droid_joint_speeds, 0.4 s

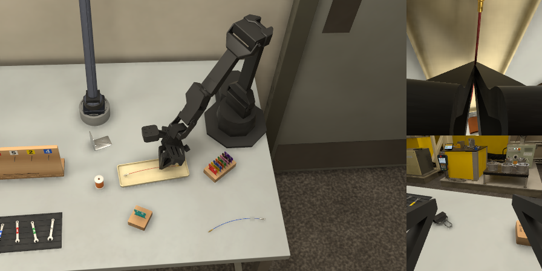R joints -85 -1 154 74 91 24, 267 -588 139, 93 35 -10, 35 -94 1, 66. L joints 56 -7 146 -1 12 -27, 236 207 26, 27 -40 -88, 96 16 22, 0. Camera 1200 125 1571, -57 12 -81, 10 99 7

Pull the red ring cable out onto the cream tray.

[0.00, 0.00, 0.00, 0.00, 0.00, 0.00, 0.00, 0.00, 0.02, 0.01, -0.03, -0.04, 0.01, 0.77]
